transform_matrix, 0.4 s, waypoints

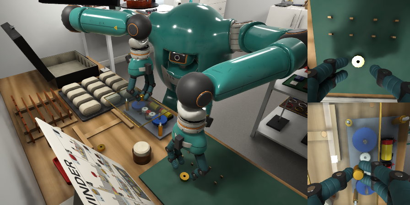R 442 -33 910, 2 0 -100, -93 38 -2, 6, tips 0 -15 144, 12 8 146, -12 7 146. L 622 197 857, 0 1 -100, 39 92 1, 34, tips 0 26 146, 12 -25 147, -12 -25 147. Base. Camera 953 273 1291, -73 -37 -57, -45 89 -1
right matrix: -0.379 -0.925 0.016 0.442 -0.925 0.379 -0.002 -0.033 -0.004 -0.016 -1.000 0.910; gripper: 0.006; thumb: 0.000 -0.015 0.144; index: 0.012 0.008 0.146; middle: -0.012 0.007 0.146
left matrix: -0.919 0.394 -0.003 0.622 0.394 0.919 0.010 0.197 0.007 0.008 -1.000 0.857; gripper: 0.034; thumb: 0.000 0.026 0.146; index: 0.012 -0.025 0.147; middle: -0.012 -0.025 0.147
base: 0.000 0.000 0.000

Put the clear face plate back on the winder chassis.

right matrix: -0.364 -0.930 0.042 0.389 -0.931 0.364 -0.018 0.006 0.002 -0.046 -0.999 0.903; gripper: 0.000; thumb: 0.000 0.012 0.129; index: 0.012 -0.014 0.135; middle: -0.012 -0.014 0.134
left matrix: -0.919 0.394 -0.003 0.622 0.394 0.919 0.010 0.197 0.006 0.008 -1.000 0.857
base: -0.001 0.000 0.000
